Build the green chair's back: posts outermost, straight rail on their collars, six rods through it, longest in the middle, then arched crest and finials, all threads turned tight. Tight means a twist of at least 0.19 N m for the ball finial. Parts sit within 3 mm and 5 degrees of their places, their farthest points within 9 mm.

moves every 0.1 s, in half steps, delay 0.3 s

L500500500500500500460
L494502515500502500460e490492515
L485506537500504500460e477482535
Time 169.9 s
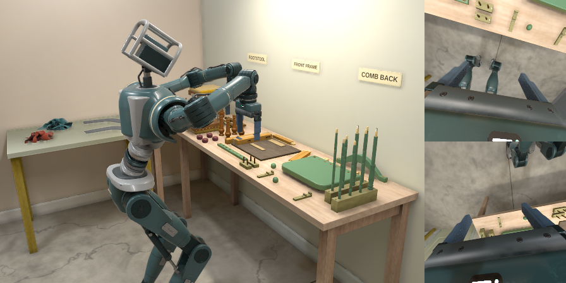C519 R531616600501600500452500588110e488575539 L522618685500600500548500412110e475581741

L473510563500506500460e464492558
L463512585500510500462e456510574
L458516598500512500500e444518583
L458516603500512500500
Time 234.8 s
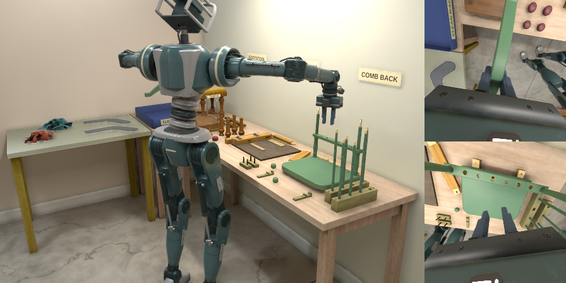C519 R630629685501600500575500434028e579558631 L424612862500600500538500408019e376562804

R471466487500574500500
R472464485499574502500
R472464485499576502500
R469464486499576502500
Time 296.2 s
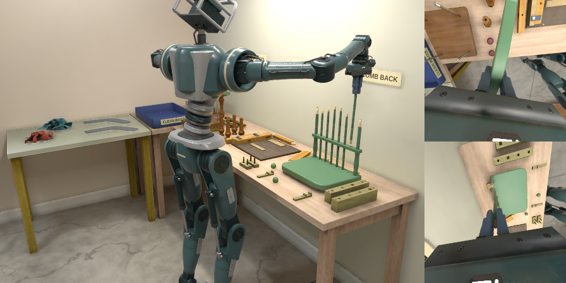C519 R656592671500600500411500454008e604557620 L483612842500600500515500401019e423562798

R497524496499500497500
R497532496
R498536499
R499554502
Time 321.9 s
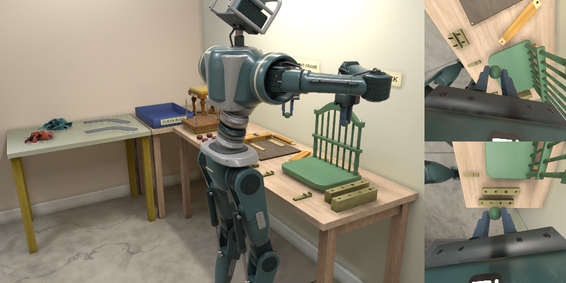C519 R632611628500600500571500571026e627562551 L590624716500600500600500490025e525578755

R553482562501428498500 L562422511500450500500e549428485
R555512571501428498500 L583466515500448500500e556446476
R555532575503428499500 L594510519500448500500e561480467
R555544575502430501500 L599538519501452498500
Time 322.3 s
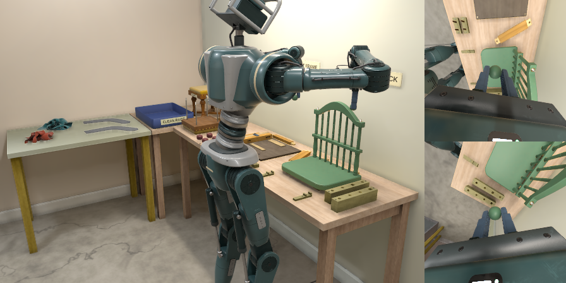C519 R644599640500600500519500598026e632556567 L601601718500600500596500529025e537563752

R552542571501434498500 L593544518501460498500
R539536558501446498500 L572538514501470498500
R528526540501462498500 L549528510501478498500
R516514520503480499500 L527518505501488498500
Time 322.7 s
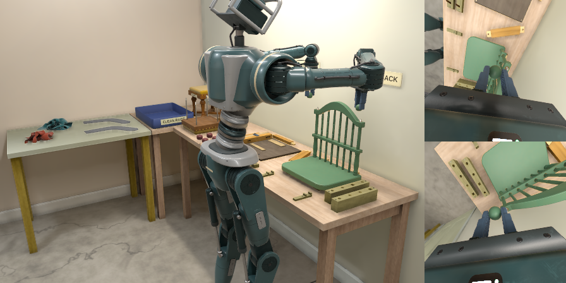C519 R655605654499600500474500597026e633558580 L619605721499600499582501558025e548561746

hold
R500502500501500498500 L500502500
hold
hold
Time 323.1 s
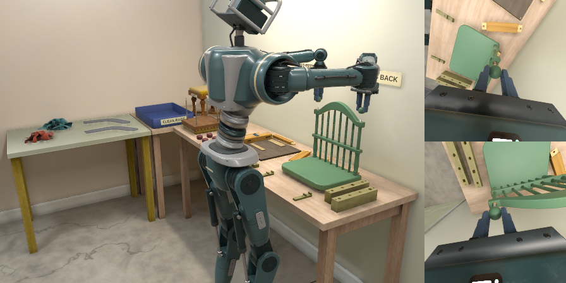C519 R660610662499600500452500588026e633560591 L628609723500600500573501568025e556563740

hold
hold
R500502500500486500500 L500504500500490500500
R501504498500472500500 L501508498500480500500
R501506498500464500500 L501510498500472500500
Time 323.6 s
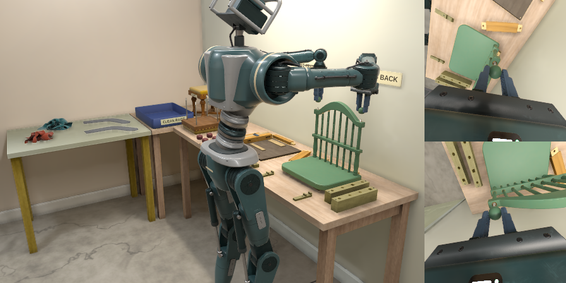C519 R660610662500600500452500588026e633560591 L628610723500600500573500568025e556563740

R501508498500462500500 L499512497500470500500
R499508497502460501500 L498518499500476500500
R501510498502462501500 L500522500500486500500
R500516500500470500500 L500516500
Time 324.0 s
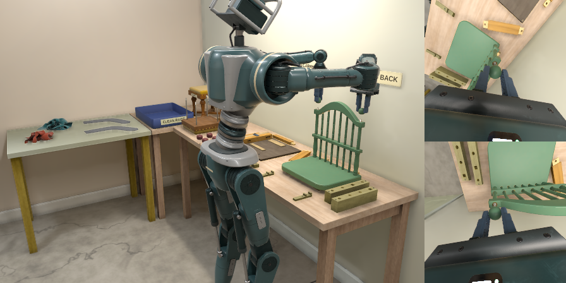C519 R660611661500600500435500576026e633560591 L628611723500600500562500579025e556564740

R500520500500480500500
R500514500500490500500
R501506498500496500500
hold
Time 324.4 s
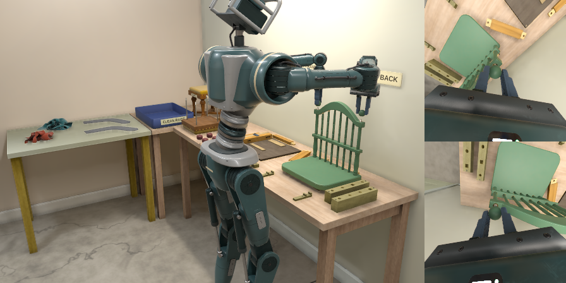C519 R660613661500600500419500559026e633561591 L628615723500600500554500584025e555566740

R500500500
hold
hold
hold
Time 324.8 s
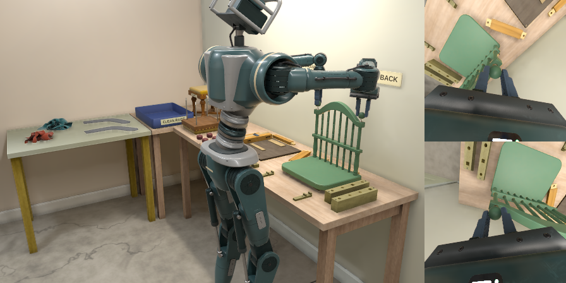C519 R660615661500600500416500555026e633562590 L628615723500600500554500584025e555566740

R499500502
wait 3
R500502500 L500502500
R500506500 L500506500
R500510500 L500512500
R500512500 L500514500
R500512500 L500512500
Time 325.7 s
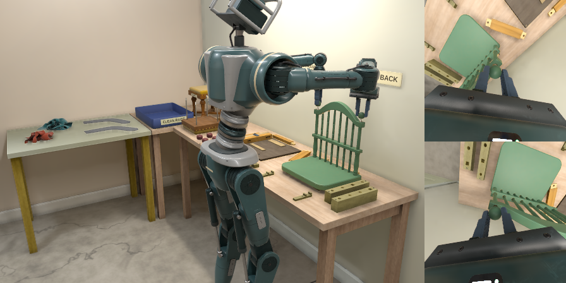C519 R660615661500600500417500555026e633563591 L628615723500600500554500584025e555566740

R500512500 L500512500
R500512500 L500512500
R501512498 L500512500
R500500500 L500500500
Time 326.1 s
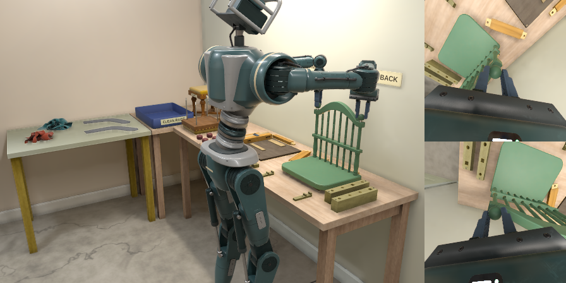C519 R660618661500600500417500555026e633564591 L628617723500600500554500584025e555568740

hold
hold
hold
hold
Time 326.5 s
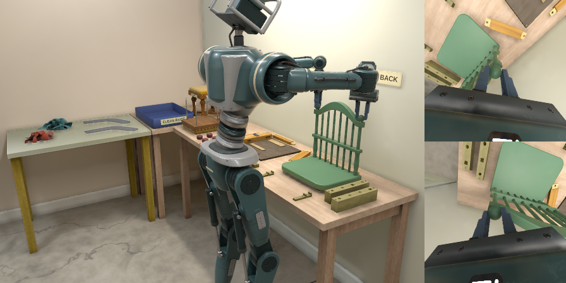C519 R660618661500600500416500555026e633564591 L628618723500600501554499584025e555568740

hold
R501502498 L499500497
R500506496
R500510496
R502514496
R500500500
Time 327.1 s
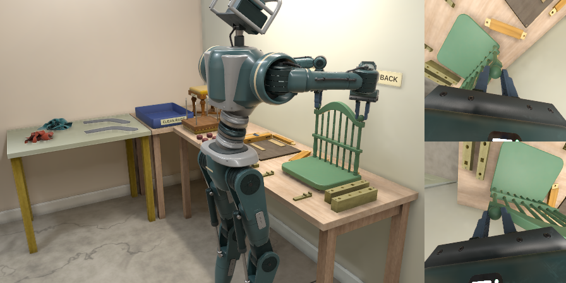C519 R660618662500600500416499555026e633564591 L628618723500600500554500584025e555568740

hold
hold
L500500500
hold
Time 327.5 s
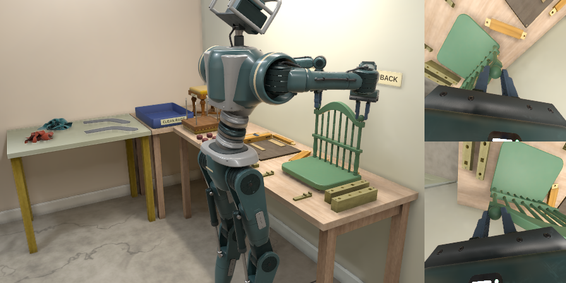C519 R660618661500600501417499555026e633564590 L628618723500600501554499584025e555568740

hold
R501500498498546499500 L500500500500546500500
R501500498496592500500 L500500500500590500500
R501500498496610500500 L500500500500610500500
R501500498496610500500 L500500500500610500500e502490501
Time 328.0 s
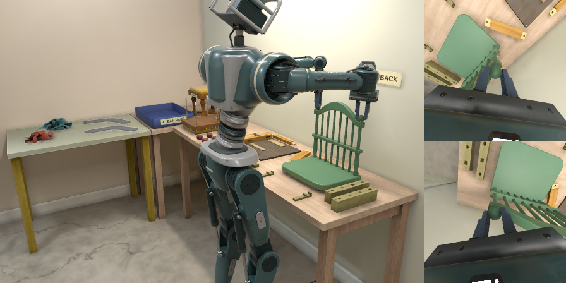C519 R660618661500600500417499555026e633564590 L628618723500600500554500584025e555568740

R499500497496612500500 L500500500500612500500
R499500497496612500500 L502500501502612501500
R499500497495612502500 L502500501503612499500
R499500497495612502500 L500500500503612499500e499490502
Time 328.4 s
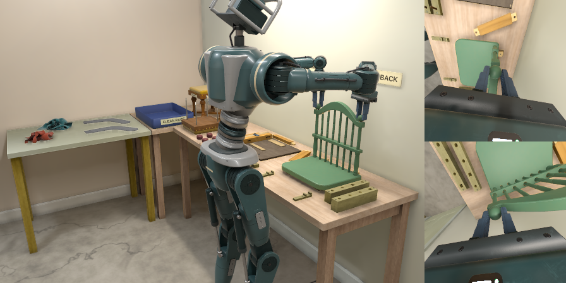C519 R660618661500600501474499597026e633564590 L628618723500600500596500526025e555567740

R496500498495612502500 L500500500503612499500
R496500498496612503500 L502500501503610499500
R496502498496612503500 L502500501503612499500
R496502498496610503500 L502500501504612497500
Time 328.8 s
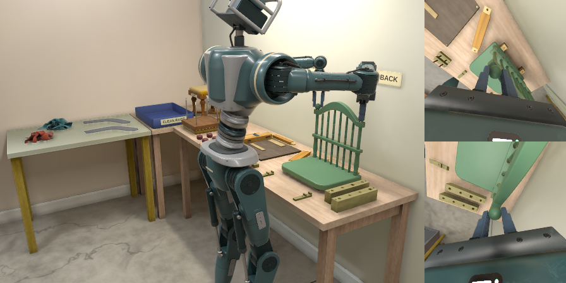C519 R660618661501600501554499584026e633565590 L628618723500600500585500447025e555566740

R496502498496612503500 L502500501504612497500e499492502
R498502499498612504500 L502500501501612498500
R498502499498612504500 L500500500501612498500
R497502501498612504500 L500500500504612497500
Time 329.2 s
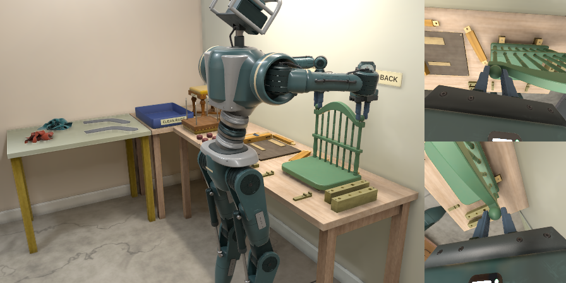C519 R660618661501600500598499519026e633566590 L628618723499600500520500402025e556566739

R497502501498612504500 L500500500502610496500e494490506
R499502502499612502500 L502500501501610498500
R499502502499612502500 L502500501501612498500
R500502500499612502500 L501500498501612498500
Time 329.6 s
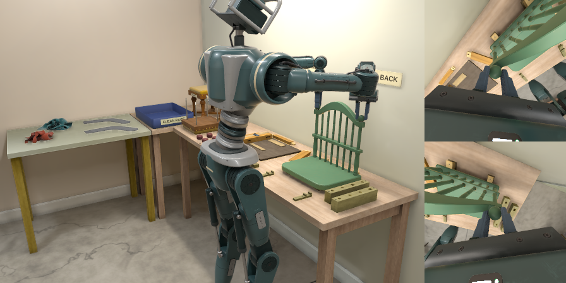C519 R660618661501600499581499441026e633566590 L628618723499600500441500419025e556565739

R500502500499612502500 L500500500502612496500
R500502500500612500500 L500500500500612496500e494494506
R500502500498612499500 L500500500500612496500
R502502501498612499500 L500502500500612496500
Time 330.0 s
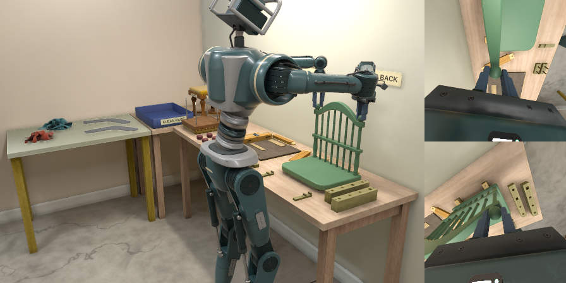C519 R660618661500600499511499401026e632567591 L628618723499600501401499487025e556564740

R502502501497612501500 L502502501500612496500
R502502501498612499500 L502502501499612497500e501496503
R501502498498612499500 L502502501499612497500
R501502498498604499500 L500502500499604497500
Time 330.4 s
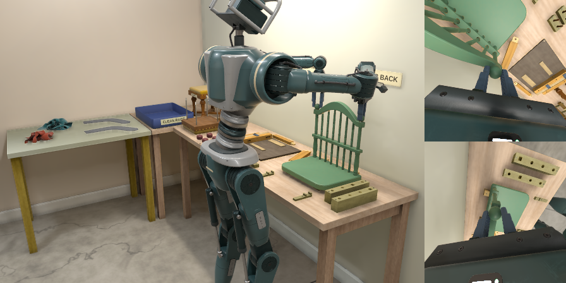C519 R659618661500600499428500431026e632568591 L627618723500600501430499571025e555563740

R501502498497566501500 L500502500499566497500
hold
hold
R501502498 L502500501498500499500
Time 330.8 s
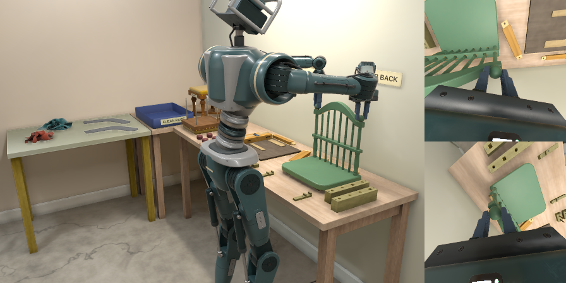C519 R660618661500600500400500500026e632570591 L627618723501600501499499600025e555563741

hold
hold
R501498498500500500510 L501496498499500502510
R501494498500494500507 L501492498499492502508
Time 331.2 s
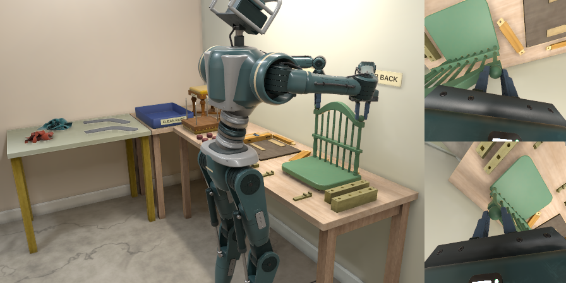C519 R660618661500600500400500504026e632570591 L627618723501600501503499600025e555563741

R500492500500454500500 L501492498498456499500
R499496502500412500500 L500498500499414497500e499496502
R499500502502392501500 L499502502498392499500
R500500500502390501500 L500500500498388499500
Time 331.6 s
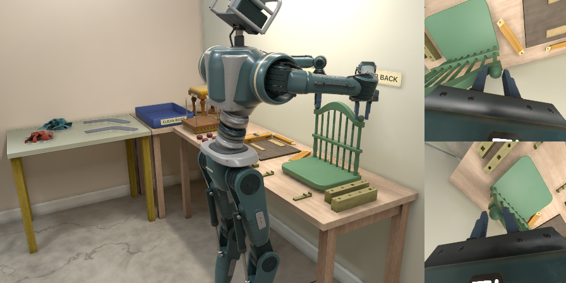C519 R660618661500600500400500503033e632569591 L627618723500600501501499600035e555563740

R500500500503388499500 L500500500500388500500
R500498500503388499500 L502500501500390500500e500498500
R500500500502388501500 L501500498500390500500
R500500500502388501500 L500498500500388500500
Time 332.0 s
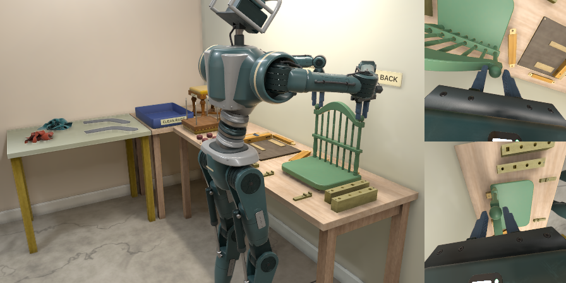C519 R660617661500600500422499437033e632568591 L627617723500600500436500577033e555563741

R500498500503388499500 L500498500498388499500
R500500500503388499500 L500502500498388499500e500500500
R500500500502388501500 L500502500500388500500
R500500500502388501500 L500500500500390500500
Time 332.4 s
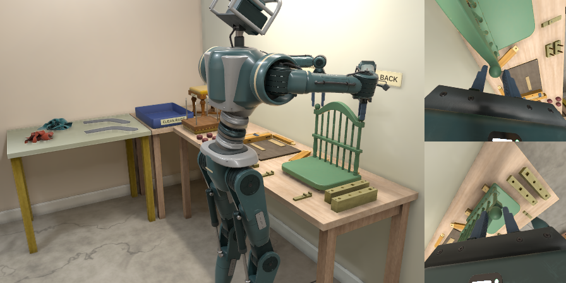C519 R660617661500600500494499400033e632567591 L628617723500600501400500506033e555563740

R500502500502388501500 L500500500498390499500
R502500501504388500500 L500500500498388499500e500502500
R500498500504388500500 L500500500498388499500
R500498500503390499500 L500500500500388500500
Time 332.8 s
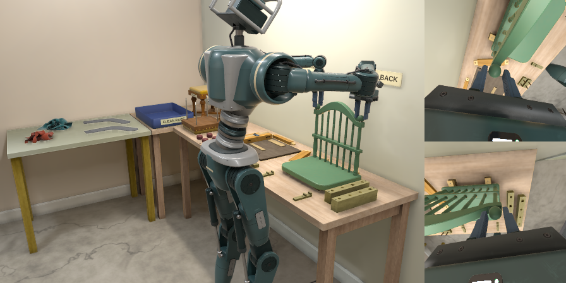C519 R660617661500600499576500435033e633566591 L628617723500600501435501424033e555564740

R500500500502390501500 L500500500499388502500e501502498
R500500500502388501500 L500500500498388499500
R500500500503388499500 L500500500498390499500
R500500500503388499500 L500500500498390499500
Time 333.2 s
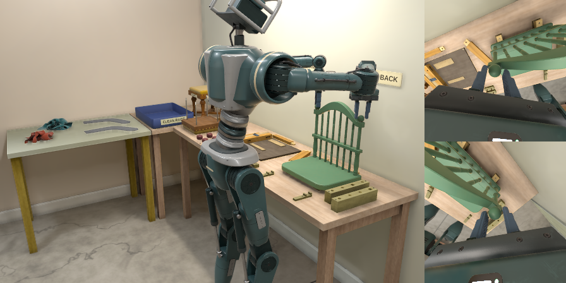C519 R660617661500600500600500501033e633565590 L627617723500600501501501400033e555565740

R500502500502388501500 L500500500500388500500e500498500
R500500500502388501500 L500500500500388500500
R500500500503388499500 L501500498500390500500
R500500500503388499500 L500502500498390499500
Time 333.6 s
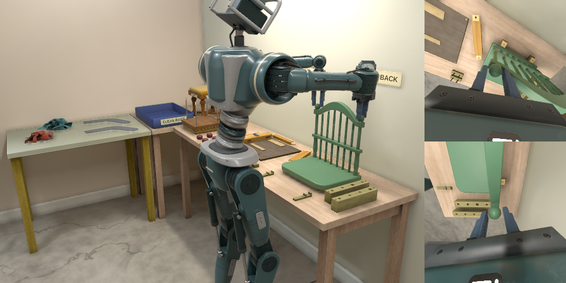C519 R660617661500600500567500574033e633565590 L627617723501600500574500432033e555566740

R500502500503388499500 L500502500498388499500e500502500
R500502500502388501500 L500502500498388499500
R500504500502390501500 L500502500500388500500
R500504500502396501500 L500504500500396500500
